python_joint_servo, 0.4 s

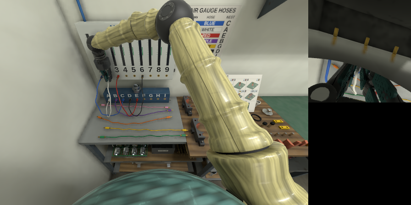R joints 120 -4 49 65 -47 -68 62, 873 170 1134, 10 -2 -100, -19 -98 0, 13. Torso joints 711. Base. Camera 130 -16 1563, 70 -14 -70, -19 -98 0
arm.servo_j([2.095, -0.068, 0.856, 1.139, -0.825, -1.186, 1.077])
arm.gripper.move(0.013)
torso.move(0.711)
base.move(0.000, 0.000, 0.000)

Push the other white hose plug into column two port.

arm.servo_j([2.101, -0.069, 0.853, 1.149, -0.828, -1.179, 1.083])
arm.gripper.move(0.028)
base.move(0.000, 0.000, 0.001)
